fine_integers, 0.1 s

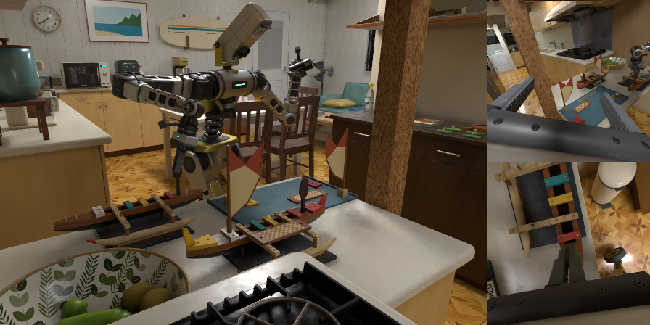R 214 -522 911, -13 -32 -94, -93 37 0, 5. L 310 239 1211, 57 -82 -7, -77 -50 -38, 110. Base. Camera 1042 -1322 1276, -54 79 -29, 82 57 0
21391,-52177,91067,15860,-23524,2819,516,31023,23912,121106,15951,-12913,18377,11000,0,0,0

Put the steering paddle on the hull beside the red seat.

21376,-52212,90761,15876,-23539,2782,0,31077,23837,121102,15956,-12917,18369,11000,2,2,-2
